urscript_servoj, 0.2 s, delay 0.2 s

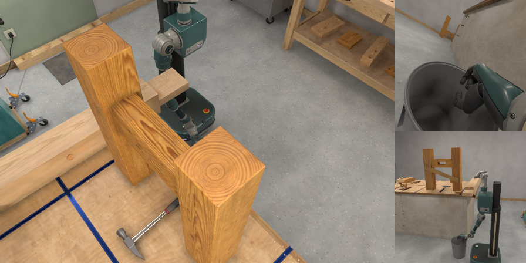R joints 1 10 -44 38 -101 -45 159, 401 -156 265, 48 1 -88, 83 -34 44, 9, tips 18 30 107, 18 64 108, 7 43 74, -10 40 66, -22 39 60. Torso joints 504. Camera 1265 -947 2204, -44 37 -82, 66 75 -1
servoj([0.0212, 0.1799, -0.7717, 0.6626, -1.7607, -0.7780, 2.7688])
rq_move(231)
set_thumb([0.018, 0.030, 0.107])
set_index([0.018, 0.064, 0.108])
set_middle([0.007, 0.043, 0.074])
set_ring([-0.010, 0.040, 0.066])
set_little([-0.022, 0.039, 0.060])
set_torso([0.504])

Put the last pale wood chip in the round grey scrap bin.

servoj([-0.1862, 0.3112, -0.6061, 1.2157, -1.5191, -0.6360, 2.3000])
set_thumb([0.018, 0.029, 0.106])
set_middle([0.007, 0.043, 0.073])
set_ring([-0.010, 0.040, 0.065])
set_little([-0.021, 0.039, 0.059])
